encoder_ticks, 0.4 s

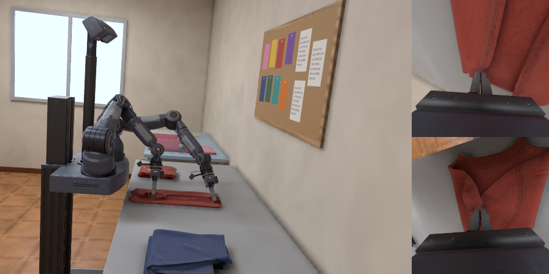R joints -84 87 -51 108 50 45 8, 318 2 37, 0 -31 -95, 0 95 -31, 4. L joints 7 77 28 70 127 -25 -141, 637 -18 29, 31 -42 -85, 8 90 -42, 2. Torso joints 585. Base. Camera 371 -1739 642, 11 98 -16, 99 -9 10
1093,3036,1467,3277,2614,2564,2140,4,2123,2924,2364,2840,3496,1765,443,2,585,0,0,2048

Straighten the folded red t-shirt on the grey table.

1098,3039,1474,3280,2619,2554,2136,6,2148,2920,2374,2849,3492,1764,425,0,585,0,0,2048
